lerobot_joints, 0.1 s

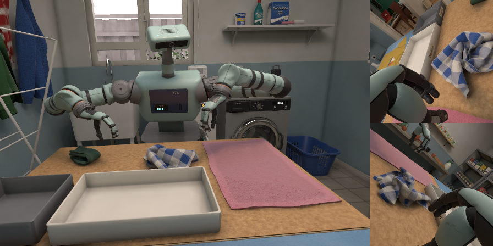R joints 42 79 -14 119 123 -59 -4, 496 -199 917, 11 32 -94, 47 82 33, 63, tips 12 1 104, 18 77 106, 3 77 106. L joints 80 79 -42 125 108 -81 50, 496 162 942, 0 0 -100, -75 67 0, 20, tips 13 -23 104, 18 -56 105, 4 -56 105. Torso joints 129. Base. Camera 1268 70 1161, -97 1 -25, 1 100 -2
{"right_j1.pos": 42.4, "right_j2.pos": 79.0, "right_j3.pos": -13.8, "right_j4.pos": 119.3, "right_j5.pos": 123.4, "right_j6.pos": -59.0, "right_j7.pos": -4.3, "right_grip.pos": 79, "right_thumb_x.pos": 12.5, "right_thumb_y.pos": 0.9, "right_thumb_z.pos": 104.4, "right_index_x.pos": 18.2, "right_index_y.pos": 76.9, "right_index_z.pos": 105.7, "right_middle_x.pos": 3.5, "right_middle_y.pos": 77.0, "right_middle_z.pos": 105.5, "left_j1.pos": 79.7, "left_j2.pos": 78.5, "left_j3.pos": -42.2, "left_j4.pos": 125.3, "left_j5.pos": 107.9, "left_j6.pos": -80.7, "left_j7.pos": 49.6, "left_grip.pos": 25, "left_thumb_x.pos": 12.8, "left_thumb_y.pos": -22.8, "left_thumb_z.pos": 104.4, "left_index_x.pos": 17.9, "left_index_y.pos": -55.6, "left_index_z.pos": 105.1, "left_middle_x.pos": 3.6, "left_middle_y.pos": -56.0, "left_middle_z.pos": 105.5, "t1.pos": 129.4, "forward.pos": 0.0, "left.pos": 0.0, "turn_left.pos": 0.0}

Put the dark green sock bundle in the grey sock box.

{"right_j1.pos": 27.7, "right_j2.pos": 77.7, "right_j3.pos": 0.4, "right_j4.pos": 120.1, "right_j5.pos": 124.3, "right_j6.pos": -59.5, "right_j7.pos": -6.6, "right_grip.pos": 79, "right_thumb_x.pos": 12.5, "right_thumb_y.pos": 0.9, "right_thumb_z.pos": 104.4, "right_index_x.pos": 18.1, "right_index_y.pos": 77.1, "right_index_z.pos": 105.7, "right_middle_x.pos": 3.5, "right_middle_y.pos": 77.2, "right_middle_z.pos": 105.5, "left_j1.pos": 79.7, "left_j2.pos": 78.5, "left_j3.pos": -42.3, "left_j4.pos": 125.3, "left_j5.pos": 107.8, "left_j6.pos": -80.8, "left_j7.pos": 49.6, "left_grip.pos": 26, "left_thumb_x.pos": 12.3, "left_thumb_y.pos": -23.1, "left_thumb_z.pos": 104.8, "left_index_x.pos": 17.9, "left_index_y.pos": -55.7, "left_index_z.pos": 105.1, "left_middle_x.pos": 3.2, "left_middle_y.pos": -56.7, "left_middle_z.pos": 104.9, "t1.pos": 129.5, "forward.pos": 0.0, "left.pos": 0.0, "turn_left.pos": 0.0}
